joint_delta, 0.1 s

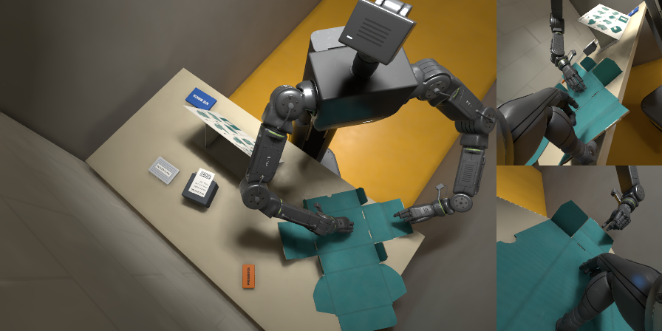R joints 48 32 -96 88 78 -29 -40, 385 -24 13, 1 3 -100, 4 100 3, 81, tips 13 -10 103, 18 89 104, 3 90 105, -10 90 102, -23 88 86. L joints 18 54 -46 83 116 -58 -97, 394 235 63, 1 -28 -96, -5 96 -28, 46, tips 14 -3 101, 13 -80 103, 4 -43 87, -8 -32 72, -17 -30 60. Torso joints 838. Base. Camera 524 -354 1264, -35 0 -94, 15 99 -6

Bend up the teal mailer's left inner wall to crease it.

R495484494473498496499500t501503501i500500500m498504501r500499500l500500500 L503498500496500497500534t500512503i503492501m499461519r497448531l492448528 T499 B500500500
